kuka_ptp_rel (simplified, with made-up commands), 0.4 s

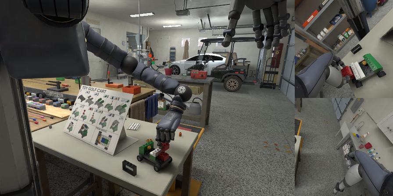R joints -2 116 12 130 87 -55 53, 442 -316 484, 0 0 -100, 100 0 0, 96, tips 15 -12 123, 21 106 124, 4 106 125, -13 107 122, -28 104 102. L joints 58 6 -91 64 101 -77 -102, 399 -50 104, 0 0 -100, 90 44 0, 15, tips 16 -25 124, 17 -66 125, 6 -45 63, -11 -42 56, -22 -42 51. Torso joints 925. Base. Camera 83 -595 458, 39 89 -25, 92 -40 1

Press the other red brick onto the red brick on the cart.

R: PTP_REL {A1 0.20, A2 -0.15, A3 -0.14, A4 0.03, A5 -0.01, A6 -0.09, A7 -0.10}
L: PTP_REL {A1 -0.44, A2 -0.46, A3 -0.07, A4 -0.98, A5 -0.23, A6 0.19, A7 -0.56}
L: GRIP(0.4)
